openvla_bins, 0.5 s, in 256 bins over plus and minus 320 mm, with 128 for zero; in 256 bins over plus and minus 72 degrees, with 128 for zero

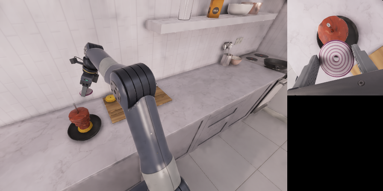R -315 -28 643, -44 73 52, -12 -63 77, 62. Base. Camera 701, 0 -77 -63

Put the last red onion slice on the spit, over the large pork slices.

118 128 151 128 128 128 139 128 128 128
